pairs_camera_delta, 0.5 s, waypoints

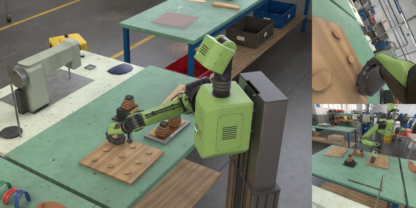R -188 176 2228, 3 57 82, -95 -25 20, 34, tips 14 21 124, 24 70 126, 6 70 125, -10 41 66. Base. Camera 1283, -1 -87 -49

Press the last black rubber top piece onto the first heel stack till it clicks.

position x=+0 y=-1 z=+1 rotation rx=+0.0 ry=-0.5 rz=+0.2 grip=-18 thumb thumb_x=+2 thumb_y=+13 thumb_z=-3 index index_x=-1 index_y=-6 index_z=-2 middle middle_x=+0 middle_y=-6 middle_z=-2 ring ring_x=+0 ring_y=+0 ring_z=-3 | base forward=+0 left=+0 turn_left=+0.1
